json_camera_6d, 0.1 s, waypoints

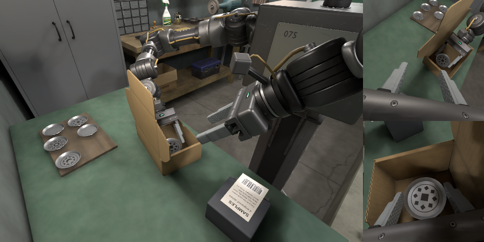R -37 83 663, 38 92 -9, -86 31 -41, 76. L 58 14 392, -66 37 66, 41 -56 72, 60. Base. Camera 1371, 0 -79 -61
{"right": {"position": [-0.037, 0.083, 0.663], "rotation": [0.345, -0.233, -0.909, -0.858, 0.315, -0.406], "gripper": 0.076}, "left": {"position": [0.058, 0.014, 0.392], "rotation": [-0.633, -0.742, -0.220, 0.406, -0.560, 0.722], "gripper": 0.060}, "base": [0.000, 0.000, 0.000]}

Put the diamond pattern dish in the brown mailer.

{"right": {"position": [-0.037, 0.102, 0.679], "rotation": [0.341, -0.230, -0.911, -0.863, 0.307, -0.401], "gripper": 0.070}, "left": {"position": [0.059, 0.013, 0.392], "rotation": [-0.631, -0.744, -0.219, 0.405, -0.557, 0.725], "gripper": 0.060}, "base": [0.000, 0.000, 0.000]}
